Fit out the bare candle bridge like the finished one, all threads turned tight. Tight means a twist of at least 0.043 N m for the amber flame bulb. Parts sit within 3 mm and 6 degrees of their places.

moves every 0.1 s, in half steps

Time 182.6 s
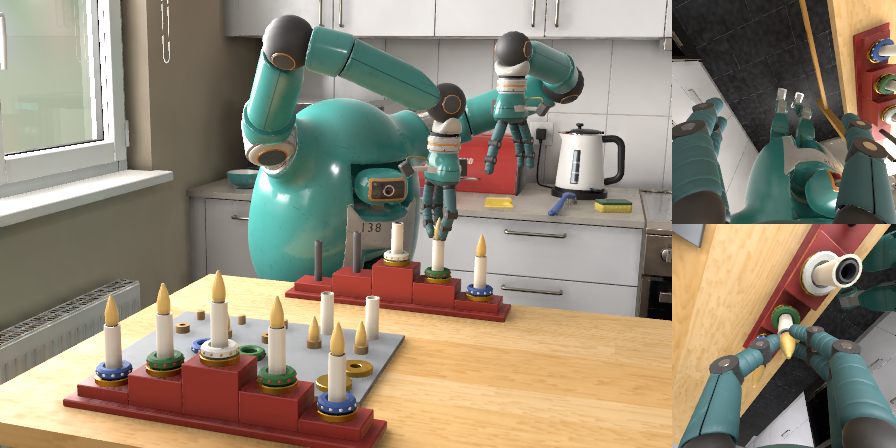C511 R550577623500600500476500597008t500488646i512513647m488513646e480493616 L590554678500600499434500425126t500575645i512426647m488426647e632512737

R497500500500558500500t500509496i500494497
R499500502499560502500
R499500502499570502500e510478520
R499500502500576500500i500494498
R499500502500574500500m500494498
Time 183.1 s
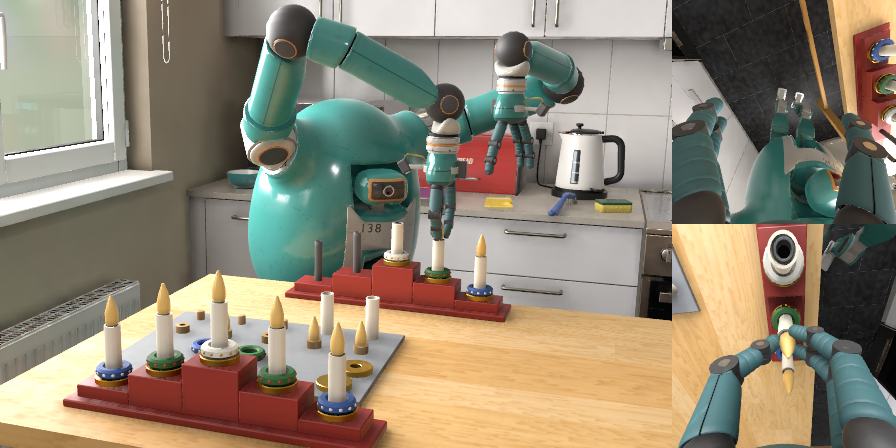C511 R549577623500600500533500594008t500488645i512513646m488513646e481488620 L590554678500600500434500425126t500575645i512426647m488426647e632513737

R499500502500566500500
R502500501499556502500
R502500501499548502500
R502500501500538500500
R502500501500528500500t500510496i500493498m500494498
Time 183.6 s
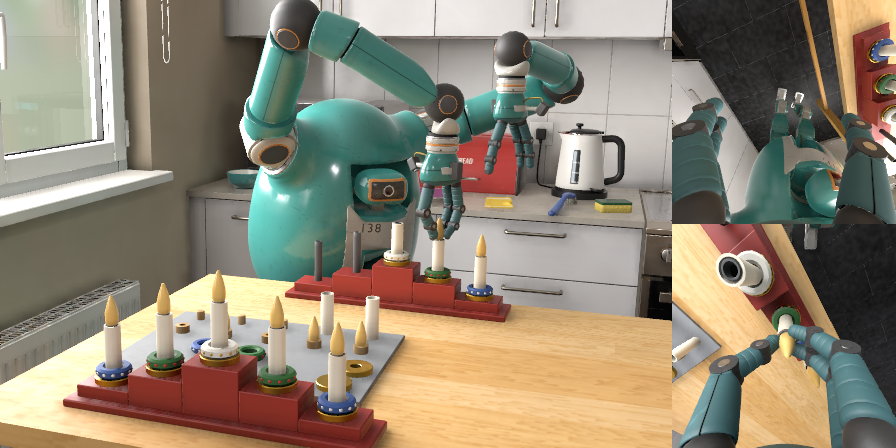C511 R549577624499600500576501564007t500488645i512513646m488513646e483485624 L590553678500600499434500425126t500575645i512426647m488426647e632513737

R500500500500516500500t500511495i500493497m500493497
Rt500512494i500492497m500492497
Rt500512495
Rt500508497i500495499m500495499
Rt500507498i500496499m500496499
R503500500500494500500t500502499i500499499m500499499
R503500500500484500500t500499500i500501500m500501500
